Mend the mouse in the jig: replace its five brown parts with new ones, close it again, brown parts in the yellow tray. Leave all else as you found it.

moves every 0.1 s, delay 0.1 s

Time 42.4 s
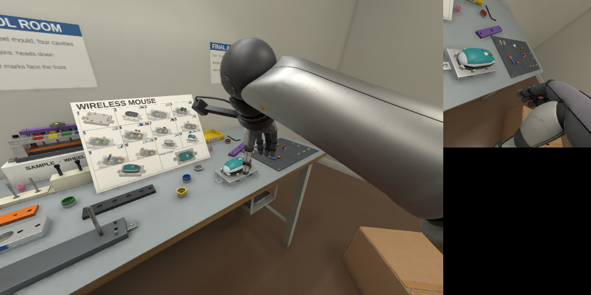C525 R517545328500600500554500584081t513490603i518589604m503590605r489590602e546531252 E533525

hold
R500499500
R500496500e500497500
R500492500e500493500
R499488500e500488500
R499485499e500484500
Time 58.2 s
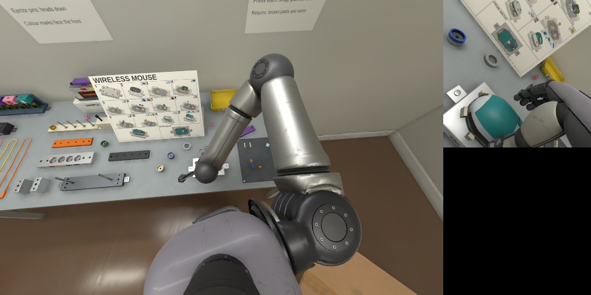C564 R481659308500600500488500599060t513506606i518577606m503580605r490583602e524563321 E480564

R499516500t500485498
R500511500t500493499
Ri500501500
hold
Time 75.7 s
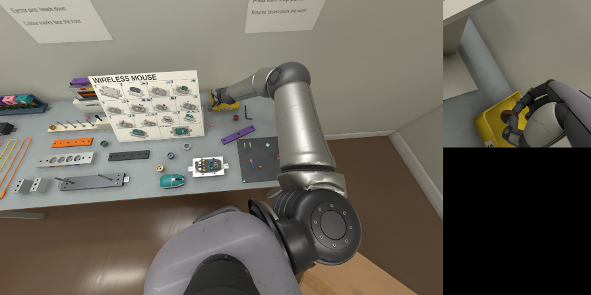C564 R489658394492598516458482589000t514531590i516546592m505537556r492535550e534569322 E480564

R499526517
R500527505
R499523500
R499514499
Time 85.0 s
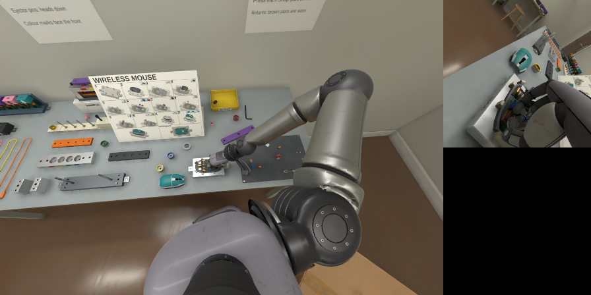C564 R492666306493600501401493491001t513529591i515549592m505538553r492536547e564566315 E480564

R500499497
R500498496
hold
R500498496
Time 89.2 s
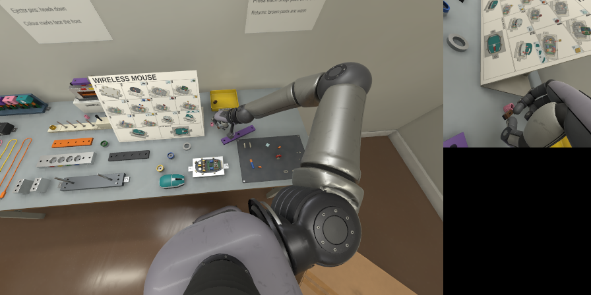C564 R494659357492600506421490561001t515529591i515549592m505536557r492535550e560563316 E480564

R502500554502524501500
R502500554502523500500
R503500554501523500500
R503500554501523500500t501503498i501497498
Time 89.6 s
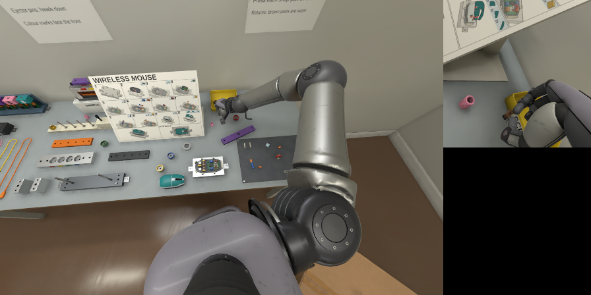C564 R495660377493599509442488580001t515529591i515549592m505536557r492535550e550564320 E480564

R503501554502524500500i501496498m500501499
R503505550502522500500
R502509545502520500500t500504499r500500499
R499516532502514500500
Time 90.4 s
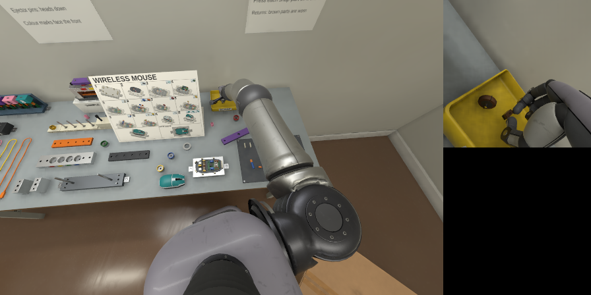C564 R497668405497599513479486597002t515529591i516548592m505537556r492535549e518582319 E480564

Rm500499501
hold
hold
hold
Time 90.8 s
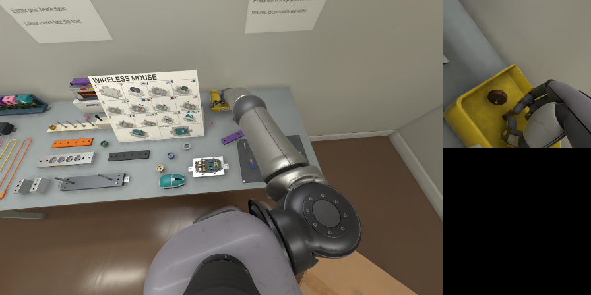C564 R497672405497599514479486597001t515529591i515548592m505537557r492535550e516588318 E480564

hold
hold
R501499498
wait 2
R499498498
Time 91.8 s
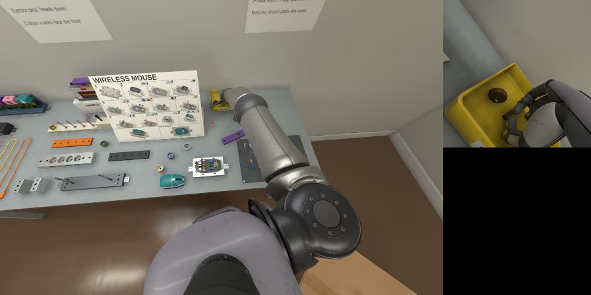C564 R497672404497599514479486597001t515529591i515548592m505536557r492535550e517587318 E480564

Rt500499500i500501500
Rt500498500i499502500
Rt500496500i499504500
Rt500498500m500500502r500499502
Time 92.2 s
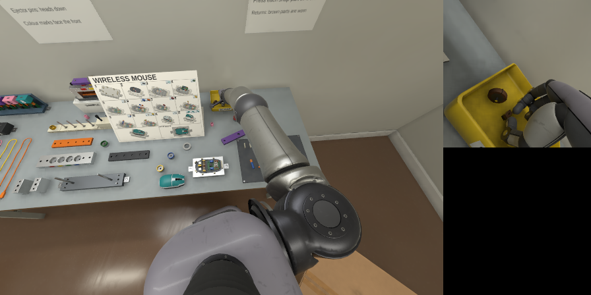C564 R497672404497599514479486597001t515528591i515549592m505536557r492535550e517587318 E480564

Rm500500504r500499504
Ri500501499m500500504
Rm500500503r500500503
R500492499m500500502r500500502
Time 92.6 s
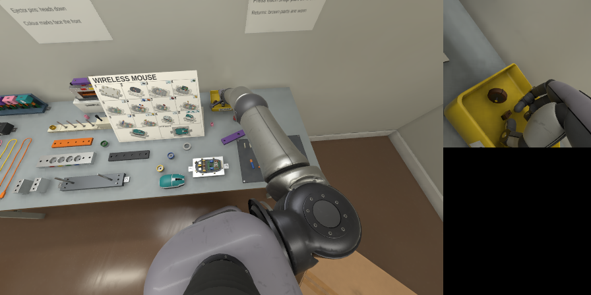C564 R497672404497599514479486597006t515526591i515552592m505536560r492534553e517587318 E480564

R500485499
R500475497500499500500
R501470493500498500500
R500474482500493500500
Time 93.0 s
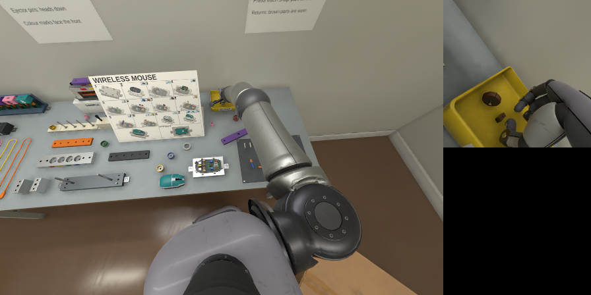C564 R497668404497599514479486597006t515526591i515553591m505536562r492534555e518582319 E480564

R498482469500487500500
R495490458500481500500
R494493453501477501500
R494496449501476501500
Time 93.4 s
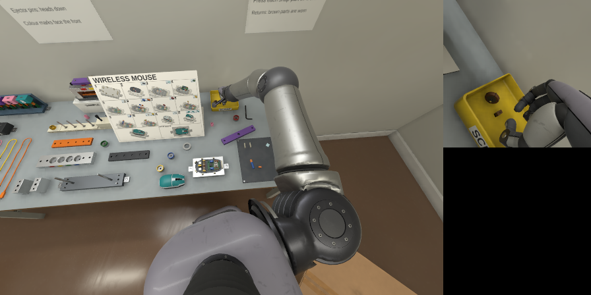C564 R497662396496599513467486593006t515526591i515553591m505536562r492534555e533569322 E480564

R495497448501476501500
R496498448500476501500
R496500448500476501500
R497500447500476501500
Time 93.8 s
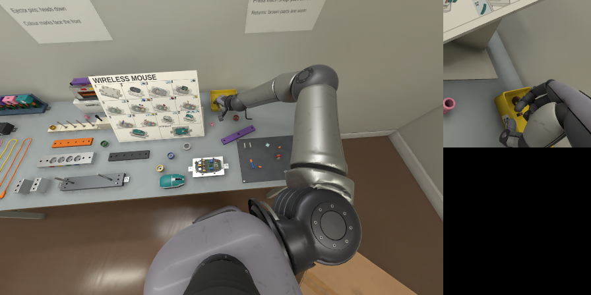C564 R495660378491599513442484580006t515526591i515553591m505536562r492534555e551567319 E480564

R497500447500476501500
R497500448500476501500
R497500449500477501500
R496500448500477501500
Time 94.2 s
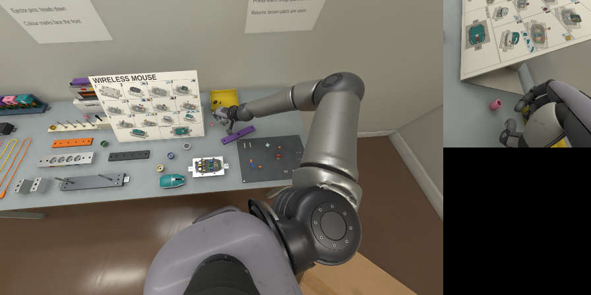C564 R494660360487599510421483559006t515526591i515553591m505536562r492534555e564569315 E480564

R496500448500476501500
R496500448500476501500
R496500449500476500500
R496499449500477500500
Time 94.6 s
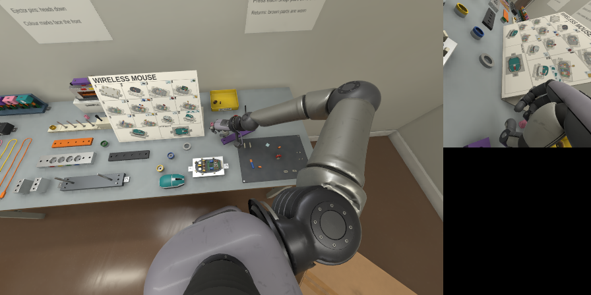C564 R493661342483598507408482535006t515526591i515553591m505536562r492534555e571571311 E480564

R496499449500477501500
R496500451500477501500
R496502454500478501500
R497505464499483500500
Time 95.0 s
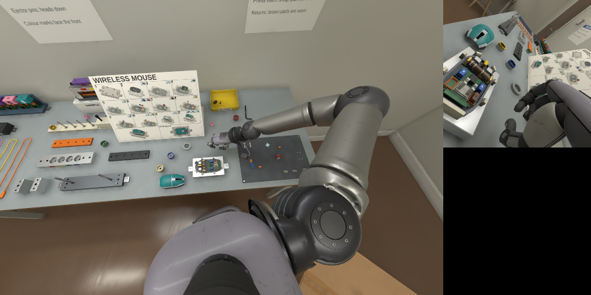C564 R492661324481598502402481508006t515526591i515553591m505536562r492534555e575572309 E480564

R498507474499489500500
R499506486499494500500
R499503494
hold
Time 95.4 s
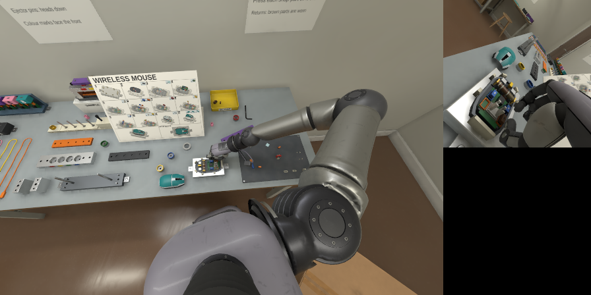C564 R491663314481598498402481491006t515526591i515553591m505536562r492534555e575574308 E480564

hold
hold
hold
R498500500
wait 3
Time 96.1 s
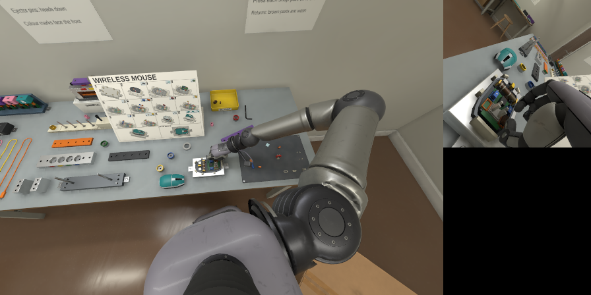C564 R491663314481598498402481491006t515526591i515553591m505536562r492534555e575574309 E480564

R499505499
R499510499
R499511499501500500500
R499508500
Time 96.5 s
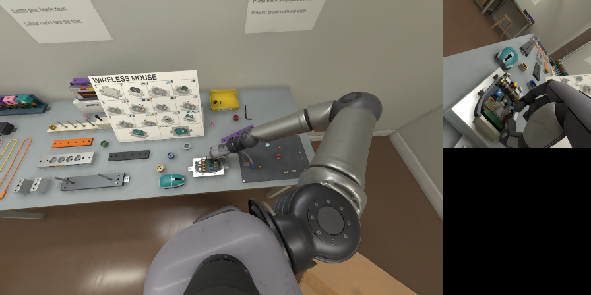C564 R491665314481598498402481491006t515526591i515553591m505536562r492534555e574575309 E480564

R499505500
hold
hold
hold
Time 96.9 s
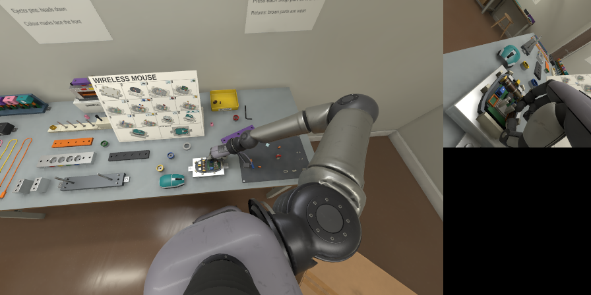C564 R491667314481598499402481491005t515527590i515553591m505536562r492534555e574577309 E480564

Rt500504500i501495500
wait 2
Rt500499500i499500500
Rt501507496i501493496m500500499r500500499
Rt502515491i503486491m500500498r500500497
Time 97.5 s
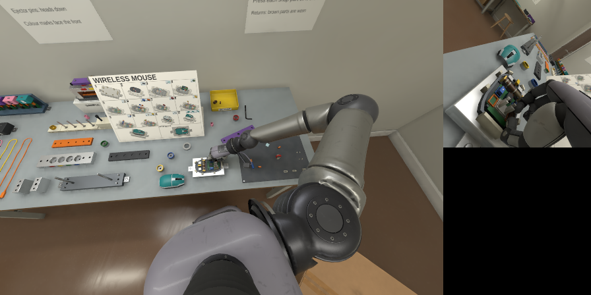C564 R491667314481598499402481491002t515528591i515550591m505536562r492534555e574577309 E480564

Rt503521487i504481487m500500497
hold
Rm500500497r500500498
Rt503521486r500500498
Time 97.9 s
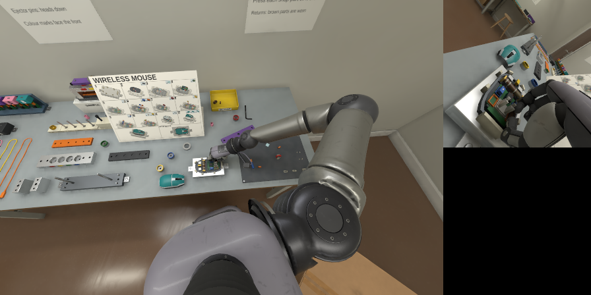C564 R491667314481598499402481491002t515528590i516550591m506536559r492534552e574577309 E480564

Rm500500497r500500498
hold
Ri504480486m500500497r500500498
hold
R499501499500499499500
R499501499500499497500m500501498r500501498
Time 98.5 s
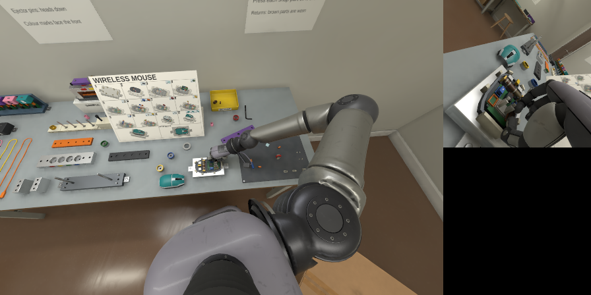C564 R491667314481598499402481491002t515528591i516550591m506536554r492534549e574577309 E480564

R499501499500500496500
R500501499500500495500
R500501499500500495500
R500501499500500494500m500501500r500501499
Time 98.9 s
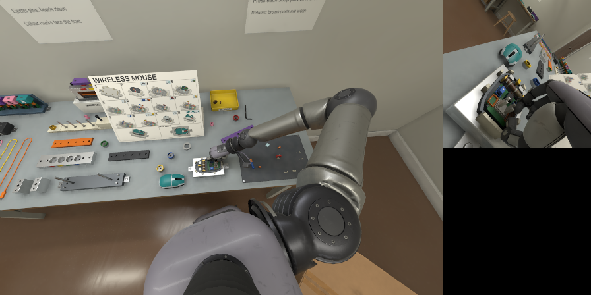C564 R491666314485599499402485490002t515528591i515549591m506537553r492535547e572574311 E480564

R500501499500500494500
R500501499501500494500
hold
R501500499500500497500
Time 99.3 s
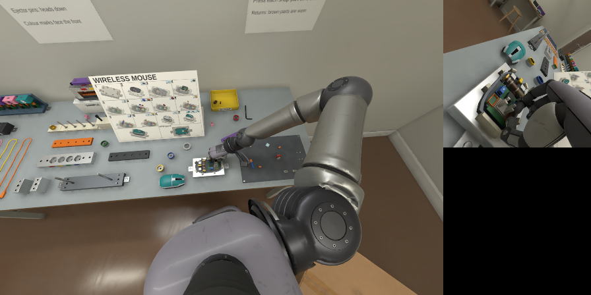C564 R491667314491600500401491490003t515528591i516549591m506538553r492536547e567569314 E480564

hold
hold
R501499499t502522484i504481487
hold
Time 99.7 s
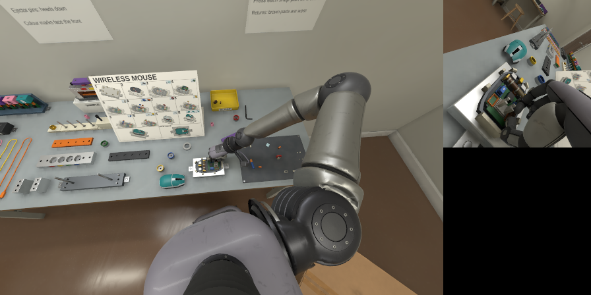C564 R491666314493600499401493490003t515528592i515549591m506538553r492536547e565568315 E480564

R501498499
hold
R500499500
R500499500
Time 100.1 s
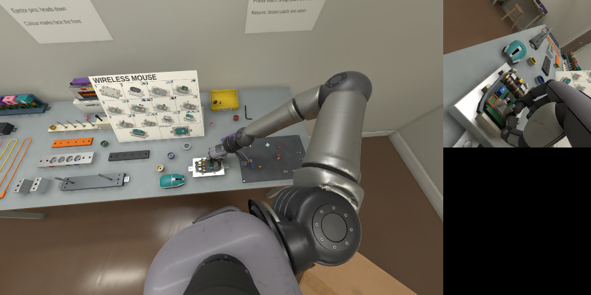C564 R491666314493600499401493490002t515529591i515550592m506538553r492536547e565567315 E480564

R500498500
hold
R500497500
hold
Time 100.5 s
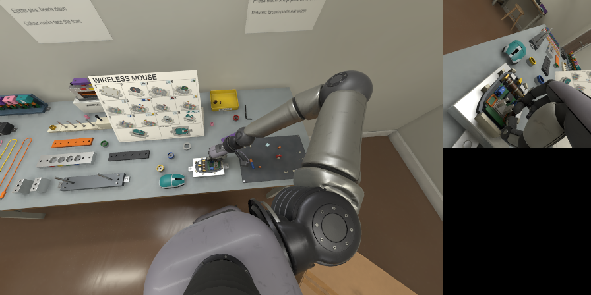C564 R491666314493600499401493490002t515529591i515550592m506538553r492536547e565567315 E480564

hold
hold
R499499499
hold
R499499499
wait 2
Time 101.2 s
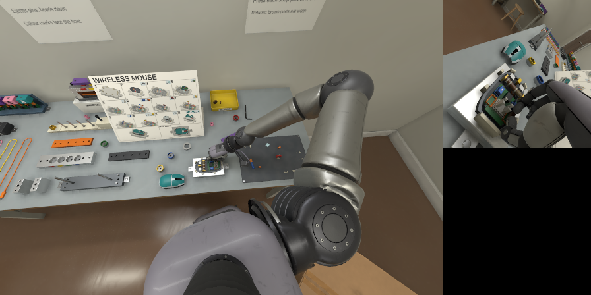C564 R491665314493600499401493490002t515529591i515550592m506538553r492536547e565566314 E480564

R499498499t501517488i503483488
R499497499t500513492i502487492
R500496499t500510494i502490494
R500495500t500508495i500492495
R500495500t501506496i498493496
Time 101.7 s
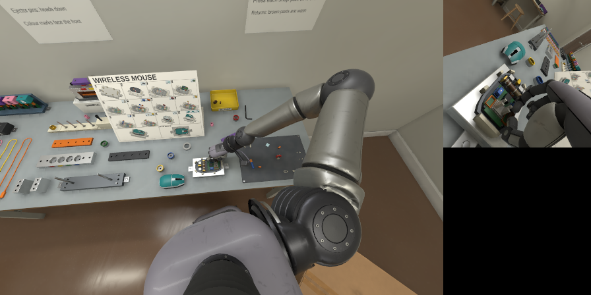C564 R491664314493600499401493490002t514529591i518549592m506538553r492536547e565566314 E480564

R499495499t502505497i499494496
R499495499t502505497i501495497
R499495499t501504498
R499495499i500497499r500500501
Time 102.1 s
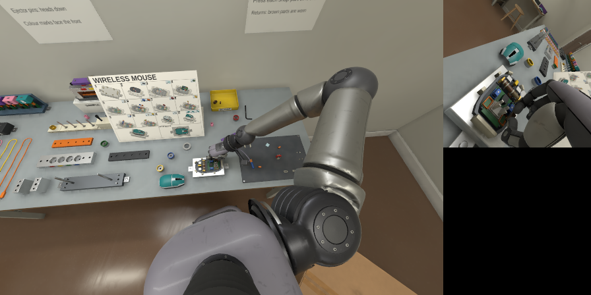C564 R492663314493600499401493490003t514528590i515549592m506538553r492536547e565564314 E480564

R499495499t500501501m500499501
R499495499t500500502i500500502m500498510r500498509
R499496500t500502502i500498502
Rt499503501i500497501
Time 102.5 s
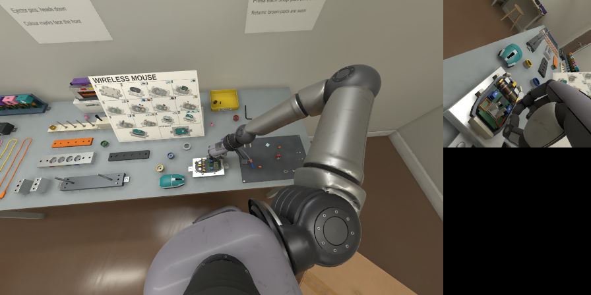C564 R491661314493600499401493490000t515533589i516545590m506537555r492535549e565563314 E480564

Rt499504501
R500499499t500501499i500499499
Rt501502498i501497498m500500498r500500498
Rt501502498
hold
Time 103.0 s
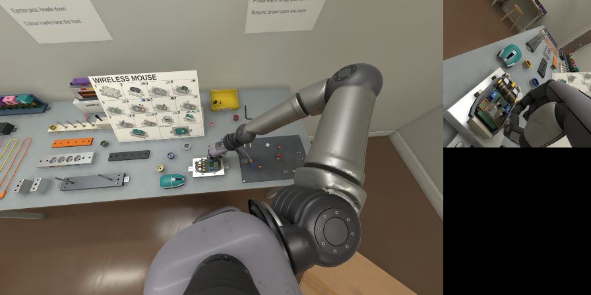C564 R492661314493600499401493490000t515534590i516543592m506536562r492534555e565562314 E480564

Rt500499500i500501500
Rt500495500i499506500m500500501r500500501
Rt500493500i499509500m500501502r500500502
Ri499508500
hold
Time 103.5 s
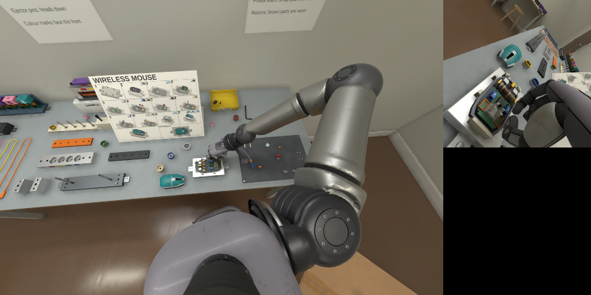C564 R492661314493600499401493490001t515529590i516549591m506536562r492534555e565562314 E480564

hold
Rt500499501
R499499500
R499495500500500501500
R499493499500500503500
R498497498499500507500
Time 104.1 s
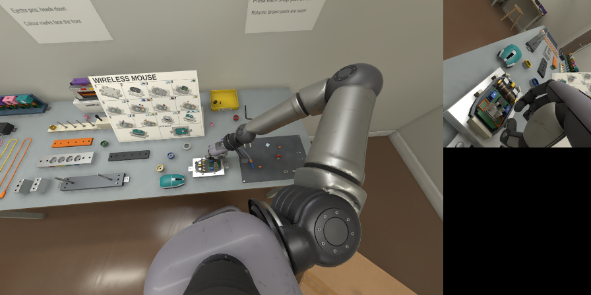C564 R492660314493600499401493490006t515527591i515553592m506537562r492534555e565562314 E480564

R498504498499500509500
R500510499499500509500
R501511500500500506500
R500508500
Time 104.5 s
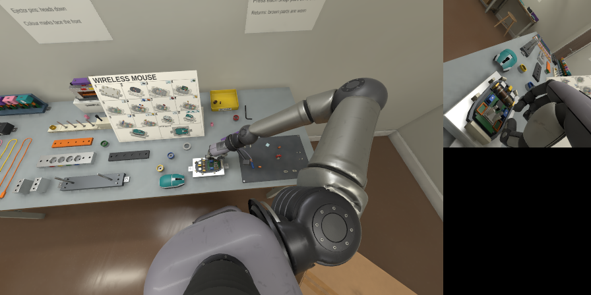C564 R491661314484599498402484490006t515527591i515553592m506537562r492534555e572570310 E480564

hold
R499501499
hold
hold
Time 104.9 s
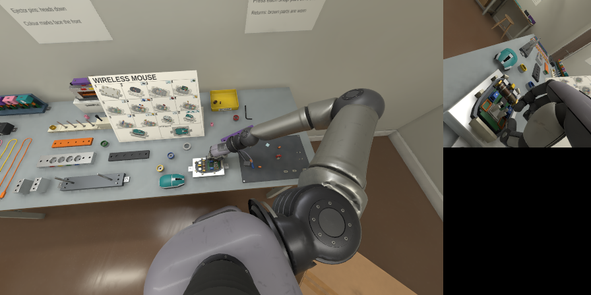C564 R491663314482598498402481490006t515527591i515553592m506537562r492534555e574573309 E480564

hold
R500499502500499499500
R500498506501496498500
R500497511501491495500
R501497516501486492500
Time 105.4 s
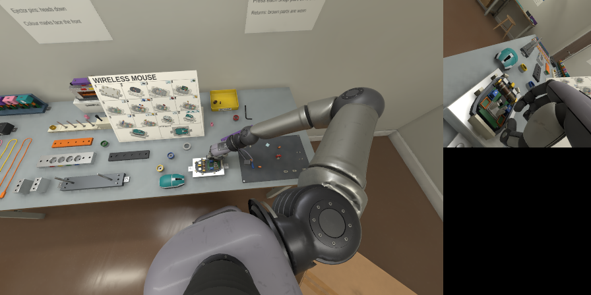C564 R491663315483598498402483487006t515527591i515553592m506537562r492534555e574573309 E480564

R502497520502483490500
R502500521503482489500
R502508519503484491500
R501518515503487492500
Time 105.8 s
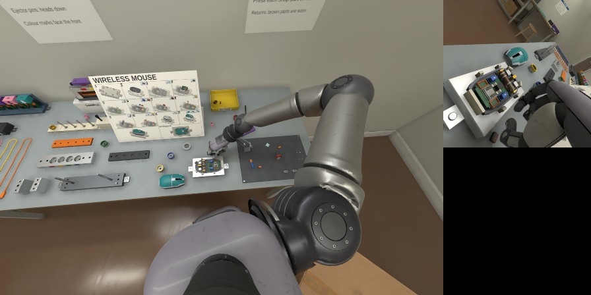C564 R492662322495600498406494468006t515527591i515553592m506537562r492534555e566568314 E480564

R501523509502492495500
R500521504
R500513501
R500506500
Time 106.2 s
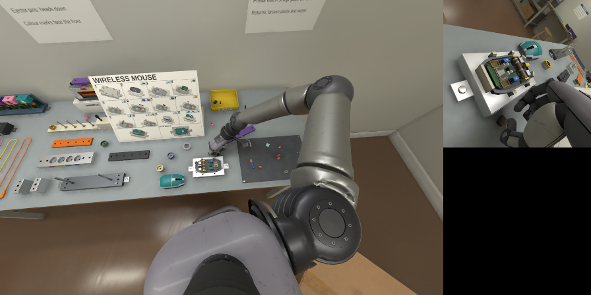C564 R493670325500600500409500459006t515527591i515553592m506537562r492534555e560571317 E480564

hold
hold
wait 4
R500499498
hold
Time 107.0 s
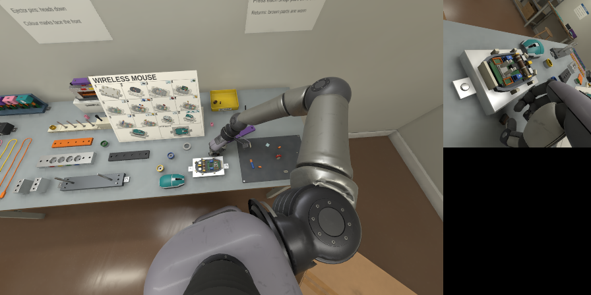C564 R493671325500600500409500459006t515527591i515553592m506537562r492534555e559573317 E480564

hold
hold
R499505501
R499511501500501500500
R499513501
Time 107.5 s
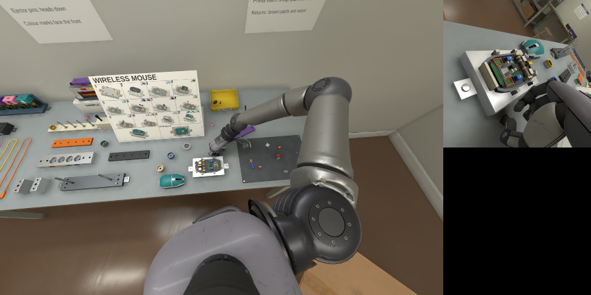C564 R493671325500600500409500459006t515527591i515553592m506537562r492534555e559573317 E480564

R499510500
hold
R499502499
hold
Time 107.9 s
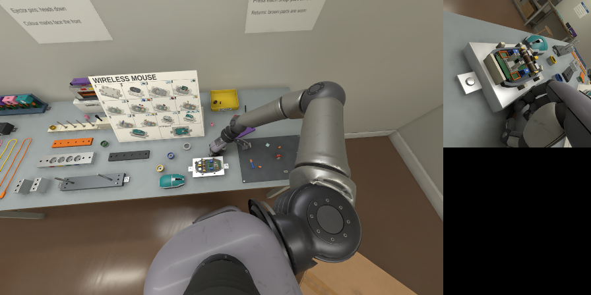C564 R493675325500600500408500460006t515527591i515553592m506537562r492534555e558576317 E480564

hold
Ri499500500
Rt500504499i500496500
Rt500505500i500495500
hold
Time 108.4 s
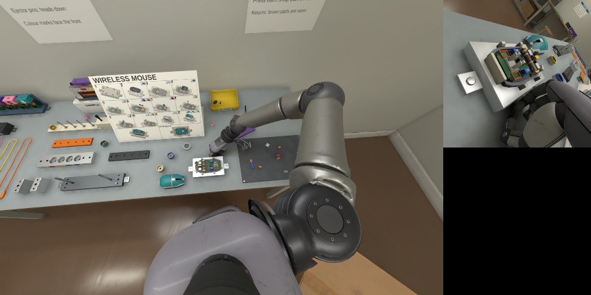C564 R493675325500600500408500460003t515528591i515551592m506537562r492534555e558576317 E480564

Rt500499499i500499499
Rt501502498i501497498m500500498r500500498
Rt501503497m500500497
Ri501496498r500500497
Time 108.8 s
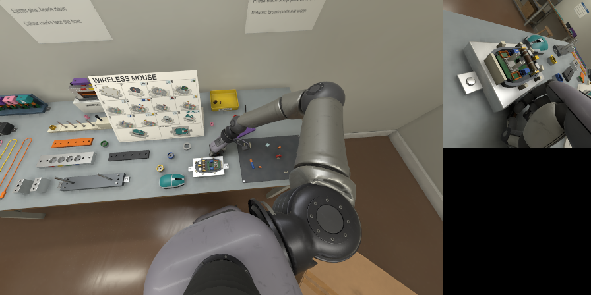C564 R493675325500600500408500460002t515528590i515550591m506537562r492534555e558576317 E480564

Rt500504499m500500497
Rm500500497r500500498
Rr500500498
Rm500500497r500500498
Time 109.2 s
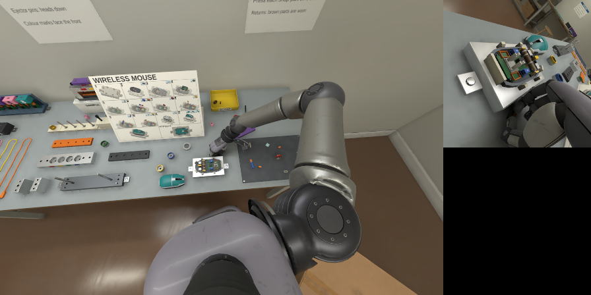C564 R493675326500600500408500460002t515529590i516550591m506537558r492534552e558576317 E480564

hold
R499499500m500500498r500501498
R499498500
R499496500
R500492499
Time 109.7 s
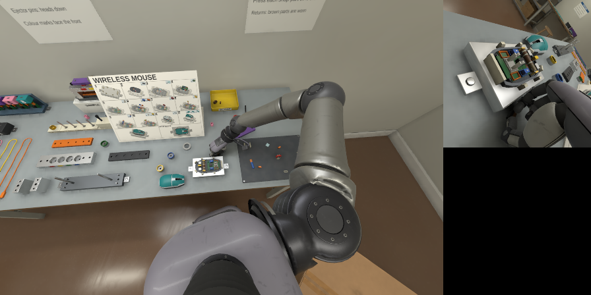C564 R493675326500600500408500460002t515529590i516550591m506537555r492535549e558576317 E480564

R500487499m500500499r500501499
R500485499
R499486499
R499490499
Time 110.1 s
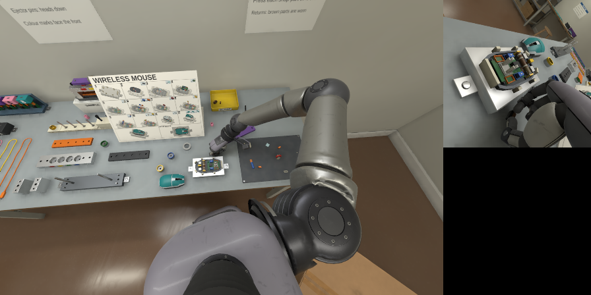C564 R493671326500600500408500460002t515528591i516550591m506537554r492535548e559573317 E480564

hold
hold
hold
R500492500
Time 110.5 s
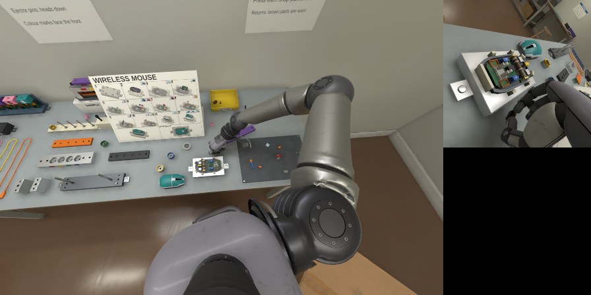C564 R493669325500600500408500460002t515528591i516550591m506537554r492536548e560571317 E480564

R500484500500501500500
R500476504500503500500
R500475510500507500500
R501480520500513501500
